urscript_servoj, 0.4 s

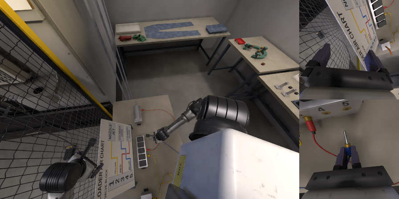R joints -11 37 -54 93 1 -42 29, 192 -210 66, 26 13 -96, 54 -84 3, 14. L joints 42 24 -52 118 50 -108 150, 434 68 466, 11 -15 -98, -98 14 -13, 94. Torso joints 712. Base. Camera 186 -61 1024, 19 -46 -87, -92 -39 0
servoj([-0.2001, 0.6394, -0.9489, 1.6206, 0.0148, -0.7324, 0.5127]) # right
rq_move(218) # right
servoj([0.7248, 0.4132, -0.9063, 2.0612, 0.8803, -1.8846, 2.6180]) # left
rq_move(0) # left
set_torso([0.712])
set_base([0.000, 0.000, 0.0000])

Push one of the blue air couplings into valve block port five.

servoj([-0.1258, 0.5981, -0.9613, 1.5504, 0.0679, -0.7355, 0.4867]) # right
rq_move(254) # right
set_base([0.000, 0.000, 0.0001])
